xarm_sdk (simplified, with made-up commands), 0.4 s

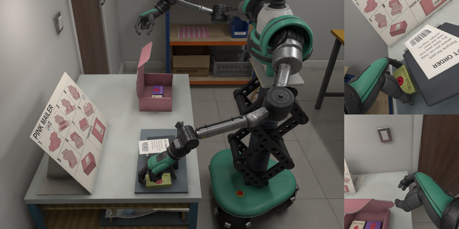R 621 -214 263, 16 65 -74, 96 -28 -3, 33, tips 15 23 124, 24 71 125, 7 71 125, -10 40 66, -22 39 60. L 527 583 26, 0 0 -100, -99 -11 0, 96, tips 15 12 123, 24 -106 124, 6 -106 125, -10 -40 66, -22 -39 59. Base. Camera 480 1403 901, 0 -81 -58, -100 0 0
right.set_servo_cartesian([620.6, -214.1, 263.3, -177.5, -42.0, 72.0])
right.set_gripper_position(295)
right.move_thumb(14.6, 22.7, 124.5)
right.move_index(23.9, 70.9, 125.2)
right.move_middle(6.7, 71.3, 125.3)
right.move_ring(-10.1, 40.1, 66.0)
right.move_little(-21.7, 38.7, 59.7)
left.set_servo_cartesian([526.6, 582.8, 26.4, 179.9, -0.1, -83.8])
left.set_gripper_position(850)
left.move_thumb(15.2, 11.9, 123.1)
left.move_index(23.7, -106.1, 124.1)
left.move_middle(6.3, -106.2, 125.4)
left.move_ring(-9.8, -39.9, 66.0)
left.move_little(-21.6, -39.1, 59.3)
base.move(0.0, 0.0, 0.0)

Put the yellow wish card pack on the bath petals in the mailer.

right.set_servo_cartesian([620.6, -214.2, 263.1, -177.5, -42.0, 72.0])
right.set_gripper_position(294)
right.move_thumb(14.9, 23.3, 124.5)
right.move_index(23.9, 71.0, 125.2)
right.move_ring(-10.2, 40.2, 65.4)
right.move_little(-21.4, 38.7, 59.7)
left.set_servo_cartesian([527.2, 583.1, 26.3, 180.0, 0.0, -83.8])
left.set_gripper_position(775)
left.move_thumb(15.3, 2.5, 124.3)
left.move_index(23.6, -97.6, 125.4)
left.move_middle(6.3, -100.9, 125.4)
left.move_ring(-9.8, -39.9, 66.2)
left.move_little(-21.4, -39.1, 59.3)
base.move(0.2, 0.0, 0.0)
